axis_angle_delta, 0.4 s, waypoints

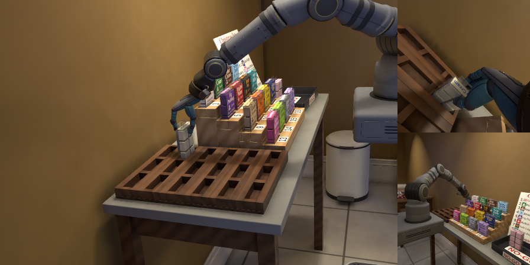R 637 189 881, 0 0 -100, 100 -3 0, 22, tips 13 23 105, 18 57 105, 3 58 105. Base. Camera 177 1244 1259, 35 -88 -32, -94 -34 -10

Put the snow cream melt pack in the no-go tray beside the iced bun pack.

position: 0.0 0.0 3.4; gripper: 0.5; thumb: 0.1 1.2 -0.4; index: 0.0 -0.8 -0.2; middle: 0.0 -0.4 -0.1
base: 0.0 0.0 0.0
